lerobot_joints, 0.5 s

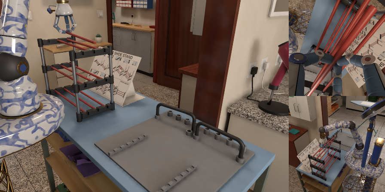R joints -31 17 14 81 -7 82 46, 408 299 1195, 4 -3 -100, 100 0 4, 5, tips 0 -16 131, 6 5 132, -5 5 132. Torso joints 580. Base. Camera -97 -881 1366, 61 68 -40, 75 -66 2
{"j1.pos": -31.2, "j2.pos": 16.9, "j3.pos": 14.5, "j4.pos": 81.0, "j5.pos": -7.2, "j6.pos": 82.3, "j7.pos": 46.1, "grip.pos": 3, "thumb_x.pos": 0.0, "thumb_y.pos": -16.3, "thumb_z.pos": 131.3, "index_x.pos": 5.5, "index_y.pos": 4.8, "index_z.pos": 131.9, "middle_x.pos": -5.3, "middle_y.pos": 5.1, "middle_z.pos": 131.7, "t1.pos": 579.7, "forward.pos": 0.0, "left.pos": 0.0, "turn_left.pos": 0.0}

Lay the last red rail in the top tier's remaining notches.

{"j1.pos": -38.3, "j2.pos": 21.2, "j3.pos": 16.7, "j4.pos": 80.9, "j5.pos": -8.1, "j6.pos": 79.6, "j7.pos": 55.7, "grip.pos": 2, "thumb_x.pos": 0.0, "thumb_y.pos": -3.3, "thumb_z.pos": 122.2, "index_x.pos": -11.6, "index_y.pos": -6.4, "index_z.pos": 114.8, "middle_x.pos": 11.0, "middle_y.pos": -6.5, "middle_z.pos": 115.4, "t1.pos": 579.8, "forward.pos": 0.0, "left.pos": 0.1, "turn_left.pos": 0.0}
